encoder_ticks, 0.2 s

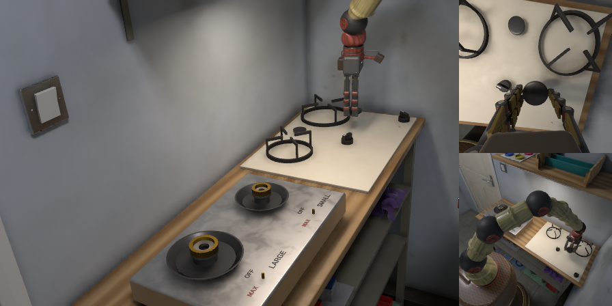R joints 32 37 25 77 -1 41 -41, 594 -348 98, 0 -1 -100, 18 -98 1, 58. Torso joints 299. Base. Camera 85 1131 699, 51 -74 -43, -84 -53 -10
2407,2463,2329,2927,2041,2512,1577,58,299,0,0,2048

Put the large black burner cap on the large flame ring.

2359,2420,2347,2975,2046,2494,1621,53,299,0,0,2048
